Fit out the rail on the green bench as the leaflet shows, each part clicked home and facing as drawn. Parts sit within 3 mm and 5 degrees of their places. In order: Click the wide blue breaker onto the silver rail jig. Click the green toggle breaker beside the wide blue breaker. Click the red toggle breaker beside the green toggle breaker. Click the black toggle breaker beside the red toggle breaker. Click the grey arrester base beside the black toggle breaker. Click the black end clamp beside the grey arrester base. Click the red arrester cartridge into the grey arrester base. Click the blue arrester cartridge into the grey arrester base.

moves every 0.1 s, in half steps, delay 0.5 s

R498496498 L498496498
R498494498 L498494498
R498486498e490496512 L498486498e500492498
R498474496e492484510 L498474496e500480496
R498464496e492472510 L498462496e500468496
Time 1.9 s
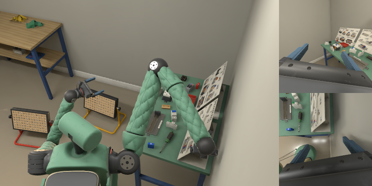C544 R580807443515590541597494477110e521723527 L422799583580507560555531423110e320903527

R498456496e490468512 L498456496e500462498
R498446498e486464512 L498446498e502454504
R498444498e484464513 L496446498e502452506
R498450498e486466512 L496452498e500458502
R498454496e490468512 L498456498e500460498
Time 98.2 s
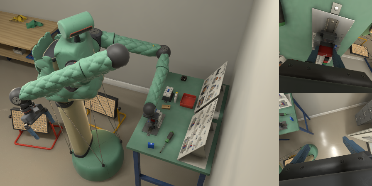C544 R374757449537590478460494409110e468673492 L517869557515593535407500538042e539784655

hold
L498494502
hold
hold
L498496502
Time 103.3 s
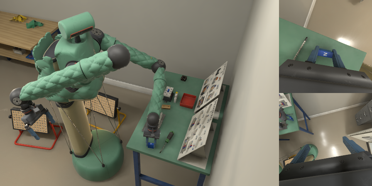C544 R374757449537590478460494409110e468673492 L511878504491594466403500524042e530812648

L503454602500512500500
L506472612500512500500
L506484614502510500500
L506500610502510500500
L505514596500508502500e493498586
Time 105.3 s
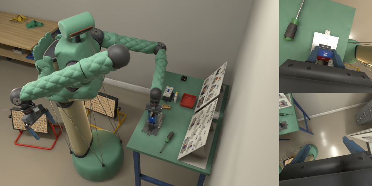C544 R374757449537590478460494409110e468673492 L515864551486594468407500538042e534802694

L498536502
L498536502
L498540502
L498538502
L498526502
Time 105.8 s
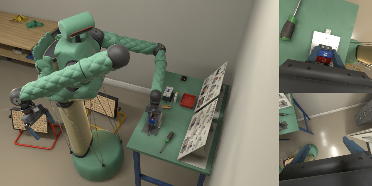C544 R374757449537590478460494409110e468673492 L515870551487594467408501538043e533805693

L498514502
L498504502
L498496502
L498494502
hold
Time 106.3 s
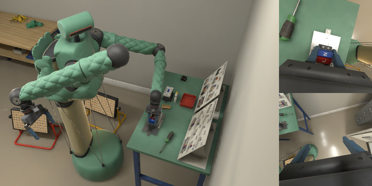C544 R374757449537590478460494409110e469674492 L515870551487594467408500538042e533805693

hold
hold
L498496502
L498498502500500500516
hold
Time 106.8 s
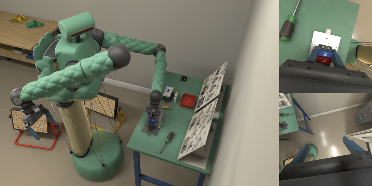C544 R374757449537590478460494409110e468673492 L515870551487594468408500538042e533805693

hold
hold
L500496504
L500478506
L500456510
L495434518500500496500
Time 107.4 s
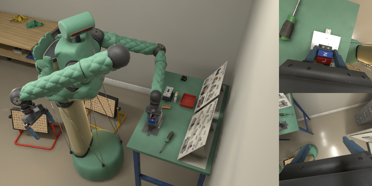C544 R374757449537590478460494409110e468673492 L515870551487594468408500538059e533805693

L487422526502498490521e512452512
L475420537506498486500e514444514
L463428545507498484500e510450514
L457442547505498484500e507458516
L457454545504498486500
